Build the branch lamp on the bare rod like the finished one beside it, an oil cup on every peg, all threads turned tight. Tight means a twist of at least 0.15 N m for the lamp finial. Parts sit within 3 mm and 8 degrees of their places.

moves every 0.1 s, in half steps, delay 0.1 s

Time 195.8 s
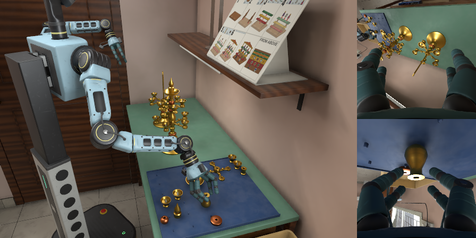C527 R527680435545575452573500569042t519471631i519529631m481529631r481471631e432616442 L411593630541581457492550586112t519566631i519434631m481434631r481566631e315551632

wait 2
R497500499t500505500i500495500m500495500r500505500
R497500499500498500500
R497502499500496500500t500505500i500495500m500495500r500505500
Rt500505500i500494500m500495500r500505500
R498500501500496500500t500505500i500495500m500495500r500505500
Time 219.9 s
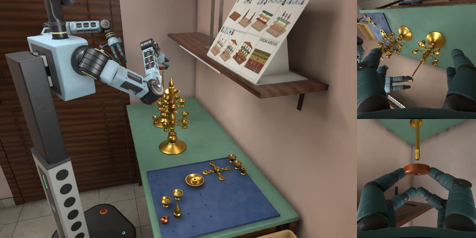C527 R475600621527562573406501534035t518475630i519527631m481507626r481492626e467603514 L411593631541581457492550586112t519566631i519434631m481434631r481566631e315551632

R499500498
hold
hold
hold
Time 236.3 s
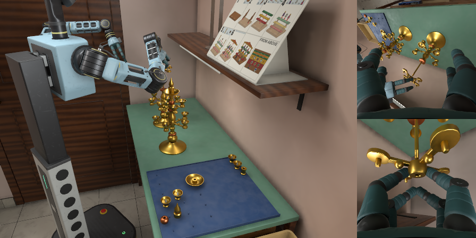C527 R476600624523575562406500535023t519482631i519522631m481505627r481495627e471592520 L411593631541581457492550586112t519566631i519434631m481434631r481566631e315551632

hold
R500496494
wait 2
R499498496
R499504496
R499508496
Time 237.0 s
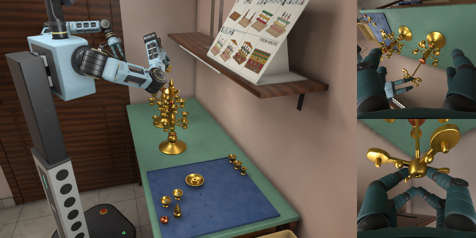C527 R476600623523575562406500535023t519482631i519522631m481505627r481495627e471592520 L411593631541581457492550586112t519566631i519434631m481434631r481566631e315551632

R498510494
R500510494
R500510494
R501512496
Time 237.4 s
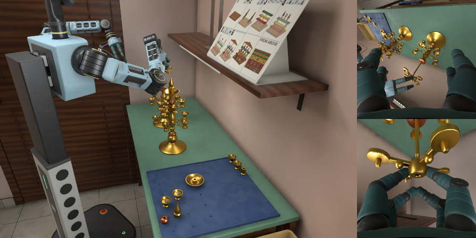C527 R476602623523575562406500535023t519482631i519522631m481505627r481495627e471593520 L411593631541581457492550586112t519566631i519434631m481434631r481566631e315551632

R499512496
R499512496
R499508496
hold
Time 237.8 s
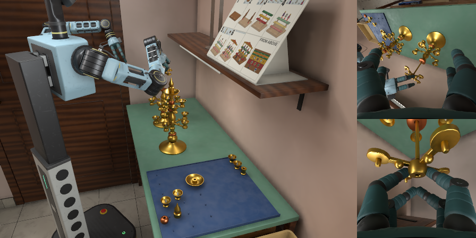C527 R476605623523575562406500535023t519482631i519522631m481505627r481495627e471594519 L411593631541581457492550586112t519566631i519434631m481434631r481566631e315551632

hold
hold
R501510496
R501526496
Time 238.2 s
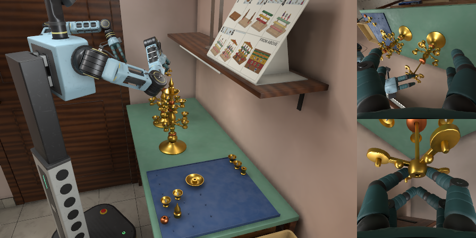C527 R476606623523575562406500535023t519482631i519522631m481505627r481495627e471594519 L411593631541581457492550586112t519566631i519434631m481434631r481566631e315551632

R501548496
R501562496
R501576496
R501580496
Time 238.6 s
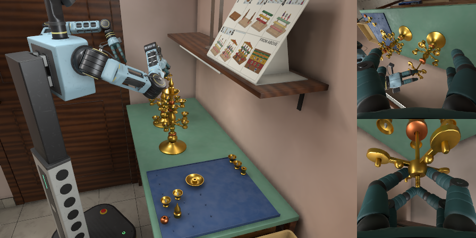C527 R476613623523575562406500535023t519482631i519522631m481505627r481495627e470597517 L411593631541581457492550586112t519566631i519434631m481434631r481566631e315551632

R499576496
R499564496t500519493i501467484
R501546496
R501530496
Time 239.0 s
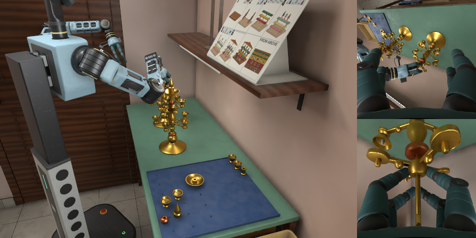C527 R476627623523575562406500535023t519482631i519522631m481505627r481495627e468602514 L411593631541581457492550586112t519566631i519434631m481434631r481566631e315551632

R501516496
R499506496
hold
hold
R499500498500498500500t500510497i500483494m500492496r500508496
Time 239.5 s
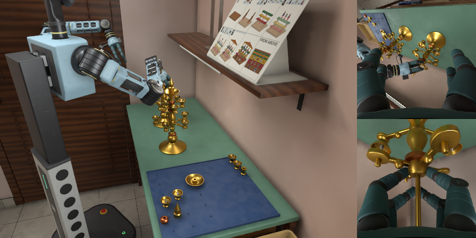C527 R476630623523575562406500535023t519482631i519521631m481505627r481495627e467603514 L411593631541581457492550586112t519566631i519434631m481434631r481566631e315551632

R499498498500496500500t500501500i500501500m500499500r500499500
R501498496500494500500t500498500i500502500m500502500r500498500
R501498496500494500500t500496500i500504500m500504500r500496500
R501498497500494500500t500490500i500509500m500515502r500486502
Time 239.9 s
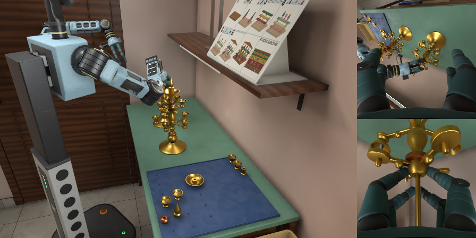C527 R476630623522575562406500533028t519480632i519524631m481507627r481492627e467603514 L411593631541581457492550586112t519566631i519434631m481434631r481566631e315551632

R499496496t500488499i500512499m500519503r500482503
R498486494500496500500t500492499i500507499m500518503r500482503
R497476486i500500499m500513502r500488502
R491464469i500497500r500493501
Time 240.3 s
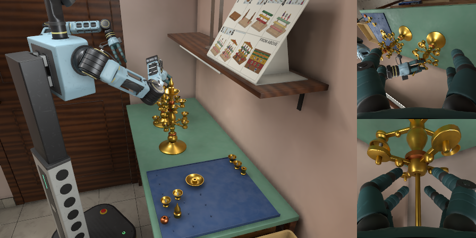C527 R476630623520575562405500530047t519470631i519533631m481522630r481478630e468603513 L411593631541581457492550586112t519566631i519434631m481434631r481566631e315551632

R486460450r500496501
R480458437
R481460435t500501500
R480460439
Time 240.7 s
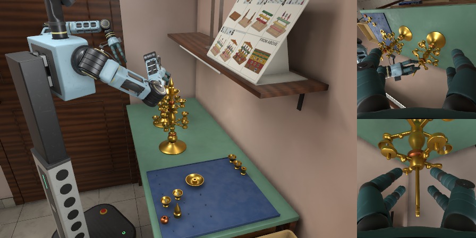C527 R474624617520575563405500530045t519469631i519531631m481529631r481471631e470603508 L411593631541581457492550586112t519566631i519434631m481434631r481566631e315551632

R483462447m500501500r500499500
R489472464
R493484481
hold
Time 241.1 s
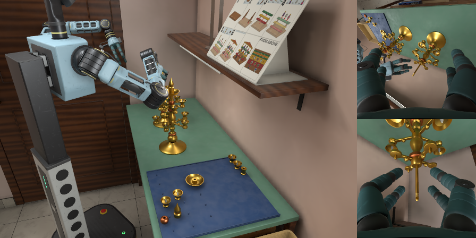C527 R470617607520575563405500530044t519470631i519530631m481529631r481470631e473603503 L411593631541581457492550586112t519566631i519434631m481434631r481566631e315551632

hold
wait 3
Rt500498501i500502501m500502501r500498501
Rt500489503i500510503m500511503r500489503
Rt500478503i500523503m500524503r500477503
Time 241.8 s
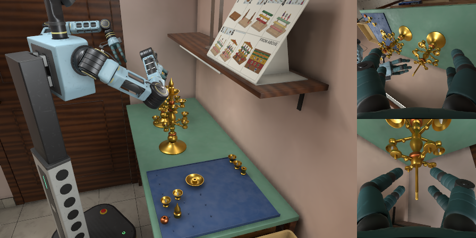C527 R470617607520575563405500530045t519470631i519531631m481530631r481470631e473603502 L411593631541581457492550586112t519566631i519434631m481434631r481566631e315551632

Rt500470500i500530500m500531500r500470500
Rt500474498i500528498m500528498r500472498
Ri500518497r500482497
Rt500493498
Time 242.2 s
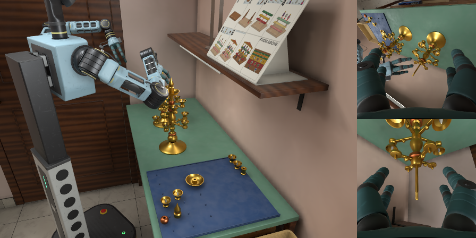C527 R470617607520575563405500530100t519441633i519557633m481557633r481443633e473603502 L411593631541581457492550586112t519566631i519434631m481434631r481566631e315551632

hold
hold
R498488477498500501500t500511500i500489500m500489500r500511500
R498476454496498501500t500512500
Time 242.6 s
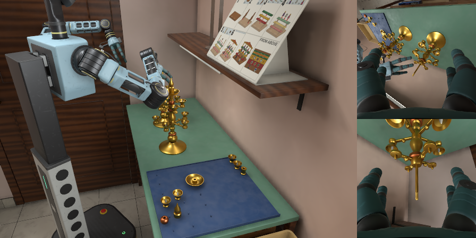C527 R470617607520576563405500530112t519435631i519566631m481566631r481435632e473603502 L411593631541581457492550586112t519566631i519434631m481434631r481566631e315551632

R511462424491494503500t500512500m500489500e519488459
R526454401485488505500t500511500i500491499m500491499r500509499
R542450385484480504500t500511497i500490499m500490499r500509499
R549450376490472501500t500511493i500490499m500490498r500510499
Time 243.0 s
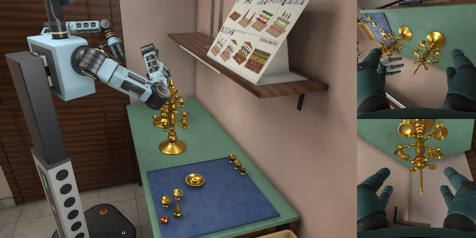C527 R472611595516579559403500526086t519450631i519553632m481552632r481448632e476601496 L411593631541581457492550586112t519566631i519434631m481434631r481566631e315551632

R552452371498464501500t500513486i500489492m500489491r500511492
R548452368506460500500t500516484i500487487m500486486r500512487
R546456367511458500500t500513486i500484482m500484483r500516482
R545462365509460501500t500506494i500486485m500487486r500514485e481438345
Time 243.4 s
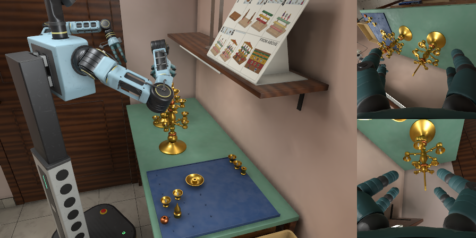C527 R480603574504579561400500506054t518468617i519538624m481538623r481461624e480594475 L411593631541581457492550586112t519566631i519434631m481434631r481566631e315551632

R548474366502464499500t500503497m500491491r500510490e471426360
R551490369493472498500t500502498m500496495r500504495e466420381
R548512374484484497500t500501499i500499500m500499500r500501500e460442406
R544536380478494497500t500505498i500493498m500494498r500507498e456496437
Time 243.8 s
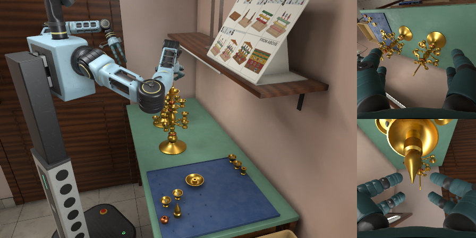C527 R487599554493578562401500488038t519473612i519527612m481527612r481473612e476582450 L411593630541581457492550586112t519566631i519434631m481434631r481566631e315551632

R533558384478506497500t500502500i500497499m500497499r500503499
R527576384482516498500t500504498i500494496m500493496r500507496
R518584383487524498500t500498500i500503500m500503500r500497500
R509590382491528499500
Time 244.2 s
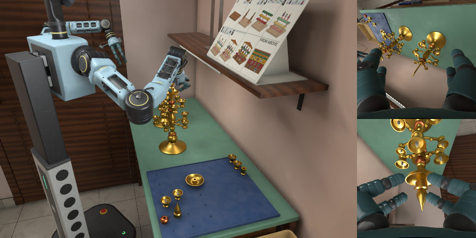C527 R494607534494584553401500488031t519476611i519523610m481523610r481477610e466588441 L411593631541581457492550586112t519566631i519434631m481434631r481566631e315551632

R502592382496530499500i500504501
R499592384497534499500
R495592385498536501500m500501500r500499500
R492592384498538501500
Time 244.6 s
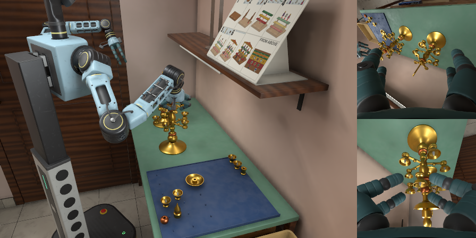C527 R495624512504585552400500507036t519474611i519526611m481526611r481474611e445604435 L411593630541581457492550586112t519566631i519434631m481434631r481566631e315551632

R491590384500538500500
R491590384499540498500
R490588383499542498500
R489588381497544499500
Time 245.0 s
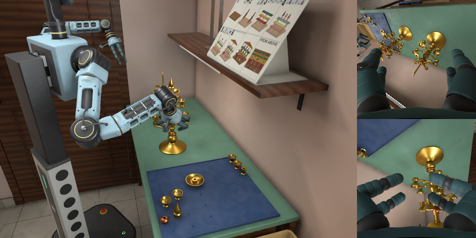C527 R494639494515585551404500529036t519474611i519526611m481526611r481474611e421609433 L411593630541581457492550586112t519566631i519434631m481434631r481566631e315551632

R489586381498546501500
R489586381498546501500
R490586383496548501500
R490586383496548501500
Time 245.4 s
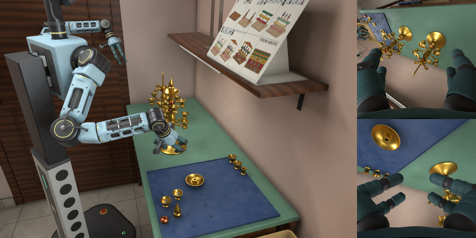C527 R493654474528585545415500553036t519474611i519526611m481526611r481474611e404609436 L411593630541581457492550586112t519566631i519434631m481434631r481566631e315551632

R491588384496550501500
R492590388496550501500
R497592397496548501500
R504590411496542501500
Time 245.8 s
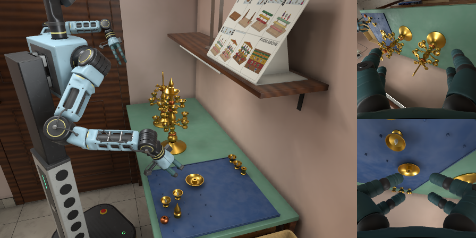C527 R492669455538586535433500574036t519474611i519526611m481526611r481474611e396610440 L411593630541581457492550586112t519566631i519434631m481434631r481566631e315551632

R510578439496532501500
R513562466496520501500e519526519
R512538485498512501500
hold
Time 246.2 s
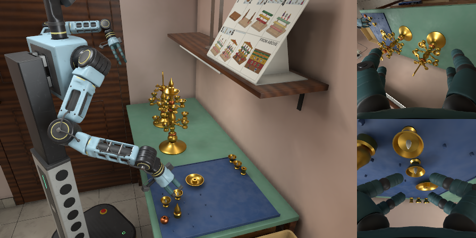C527 R494681445543586527447500585036t519474611i519526611m481526611r481474611e397614444 L411593630541581457492550586112t519566631i519434631m481434631r481566631e315551632

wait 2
R497500499
hold
R498502501
R496502501
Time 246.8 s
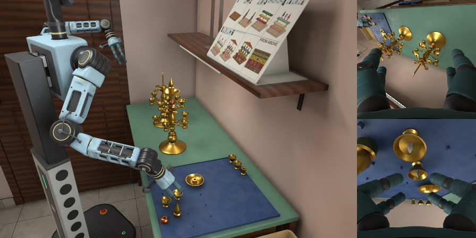C527 R495683445543586526448500586036t519474611i519526611m481526611r481474611e398616445 L411593630541581457492550586112t519566631i519434631m481434631r481566631e315551632

hold
hold
hold
R506510504
R514520510
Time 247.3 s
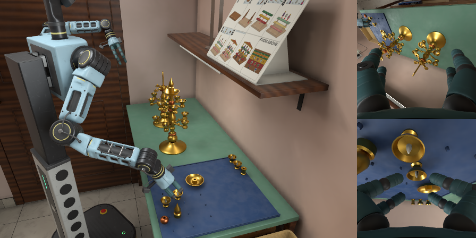C527 R494683445543586526448500586036t519474611i519526611m481526611r481474611e398616445 L411593630541581457492550586112t519566631i519434631m481434631r481566631e315551632

R522532515
R529538517
R529540517
R527538516
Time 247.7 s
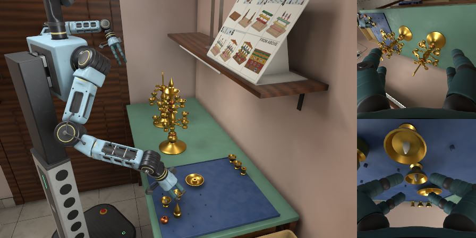C527 R498687447543586526448500586036t519474611i519526611m481526611r481474611e402618446 L411593630541581457492550586112t519566631i519434631m481434631r481566631e315551632

R519528512
R512522510
R508512506
hold
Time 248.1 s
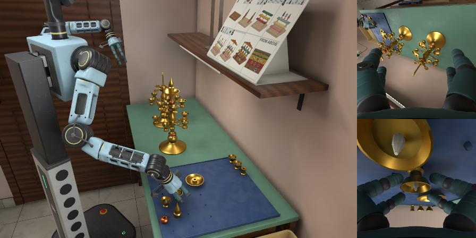C527 R502693450543586526448500586036t519474611i519526611m481526611r481474611e407620448 L411593630541581457492550586112t519566631i519434631m481434631r481566631e315551632

hold
hold
R499500498500498500500t500503498i500497498m500497498r500503498
hold
R499500498500496500500t500504499i500497499m500496499r500503499
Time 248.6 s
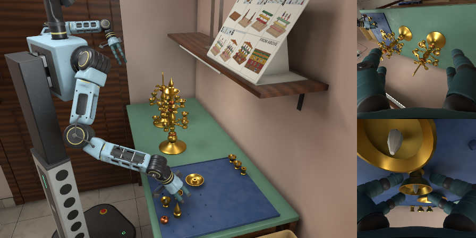C527 R502694450543586526448500585036t519474610i519526610m481526610r481474611e408620448 L411593630541581457492550586112t519566631i519434631m481434631r481566631e315551632

Rt500505500i500496500m500496500r500504500
R497500499500496500500t500505500i500495500m500495500r500505500
Rt500505500i500495500m500495500r500505500
R498500501500496500500t500505500i500495500m500495500r500505500
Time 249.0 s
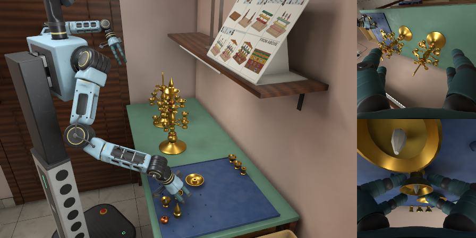C527 R502694450543587527446500584026t519480609i519522609m481522609r481478609e408620447 L411593630541581457492550586112t519566631i519434631m481434631r481566631e315551632

Rt500505500i500495500m500495500r500505500
Rt500505500i500497500m500495500r500505500
R499500498500498500500t500499500i500500499m500495500r500505500
Rm500495500r500505500
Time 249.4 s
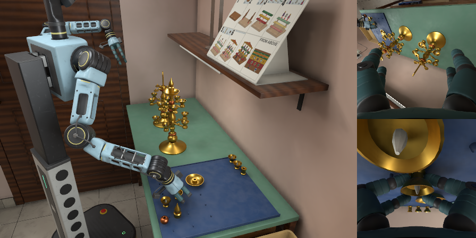C527 R502694450542587527445500583017t519485610i519518610m481516609r481484609e409620447 L411593630541581457492550586112t519566631i519434631m481434631r481566631e315551632

Rt500501499i500498499m500499500r500501500
Rt500505498i500495498m500498498r500502498
R499494498t500506497i500493497m500497497r500503497
R498476501t500506497i500492496m500495496r500505496
